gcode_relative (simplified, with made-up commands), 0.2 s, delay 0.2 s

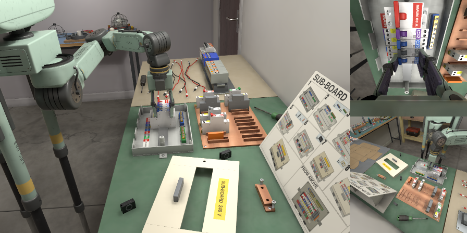R 538 87 79, 0 0 -100, 100 1 0, 44. Base. Camera 587 -812 527, -1 88 -47, 100 -3 -6

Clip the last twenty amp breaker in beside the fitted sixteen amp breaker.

G91 G1 X0.5 Y0.5 Z-6.0 A0.0 B0.0 C0.0 S34.3
